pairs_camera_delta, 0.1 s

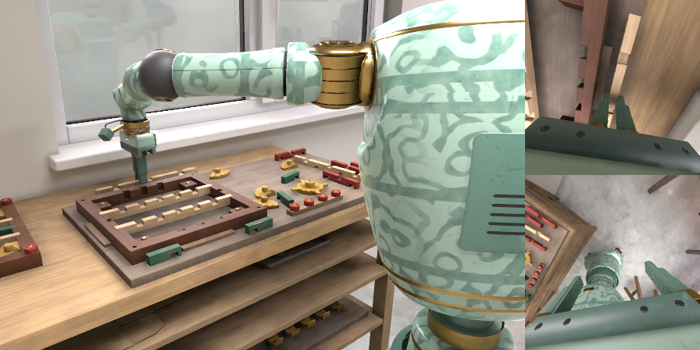R 541 -215 1019, 1 94 33, 100 -1 -3, 110. L -311 8 1160, 2 94 33, -62 -25 74, 13. Base. Camera 438, -1 -94 -33

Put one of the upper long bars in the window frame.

R: position x=+0 y=+0 z=+0 | L: position x=+1 y=-21 z=-11 rotation rx=+0.2 ry=+1.9 rz=+0.7 grip=-13 | base forward=+0 left=+0 turn_left=+0.0
